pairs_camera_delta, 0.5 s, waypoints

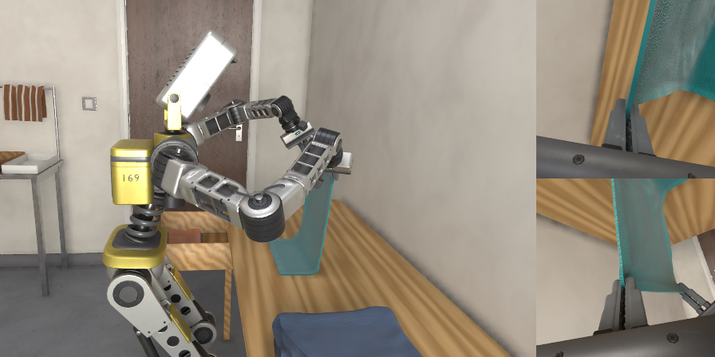R 194 -8 1184, 23 40 89, -95 -12 30, 3. L 152 -74 1433, 51 81 29, -85 53 0, 3. Base. Camera 1363, 5 -97 -24

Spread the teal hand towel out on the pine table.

R: position x=+48 y=+55 z=+19 rotation rx=-2.0 ry=+0.0 rz=+1.0 grip=-2 | L: position x=+47 y=+54 z=+23 rotation rx=+0.6 ry=+0.6 rz=-2.7 grip=-2
